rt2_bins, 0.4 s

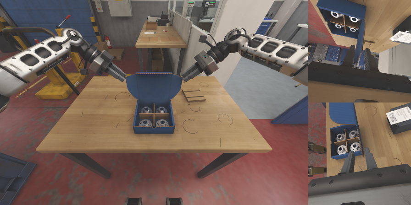R 541 -145 214, 0 71 -71, 100 0 0, 26. L 541 146 215, 0 -71 -71, 100 0 0, 26. Base. Head 0 45. Camera 121 0 466, 71 0 -71, 0 -100 0

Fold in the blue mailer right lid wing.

0 129 143 113 128 129 127 194 129 113 113 128 128 128 195 128 128 128 128 128
